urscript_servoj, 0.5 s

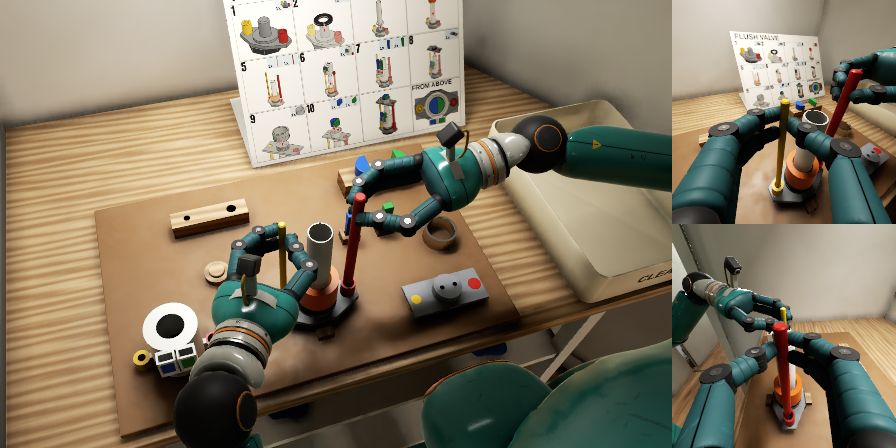R joints 11 67 -13 124 -58 28 -149, 412 -160 222, 44 88 -19, 89 -45 -1, 8, tips 0 -15 144, 12 10 146, -12 10 146. L joints 22 4 -18 120 -137 58 -115, 454 -65 201, 53 -82 -21, -84 -54 2, 2, tips 0 10 145, 12 -9 146, -12 -10 146. Torso joints 478. Base. Camera 145 207 770, 39 -47 -79, -72 -69 6
servoj([0.1922, 1.1714, -0.2266, 2.1694, -1.0111, 0.4870, -2.5937]) # right
rq_move(240) # right
set_thumb([0.000, -0.015, 0.144]) # right
set_index([0.012, 0.010, 0.146]) # right
set_middle([-0.012, 0.010, 0.146]) # right
servoj([0.3853, 0.0644, -0.3078, 2.0929, -2.3987, 1.0123, -2.0030]) # left
rq_move(250) # left
set_thumb([0.000, 0.010, 0.145]) # left
set_index([0.012, -0.009, 0.146]) # left
set_middle([-0.012, -0.010, 0.146]) # left
set_torso([0.478])
set_base([0.000, 0.000, 0.0000])

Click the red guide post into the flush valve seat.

servoj([0.1838, 1.1450, -0.2446, 2.1442, -1.0259, 0.5013, -2.6244]) # right
rq_move(255) # right
set_thumb([0.000, 0.004, 0.135]) # right
set_index([0.012, -0.006, 0.139]) # right
set_middle([-0.012, -0.006, 0.139]) # right
rq_move(255) # left
set_thumb([0.000, -0.009, 0.136]) # left
set_index([0.012, 0.008, 0.138]) # left
set_middle([-0.012, 0.005, 0.138]) # left
